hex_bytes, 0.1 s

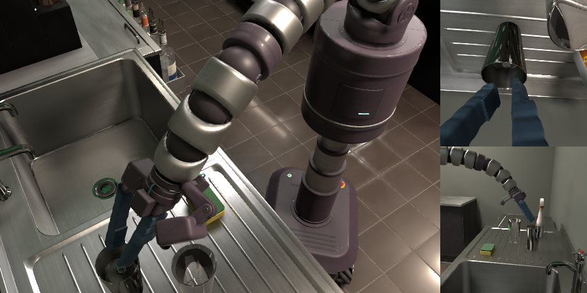R -177 699 332, -47 83 -31, 70 13 -71, 23. Camera 878, 0 76 65, 100 0 0

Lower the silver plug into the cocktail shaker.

7F77EC73C7E078480CAF6
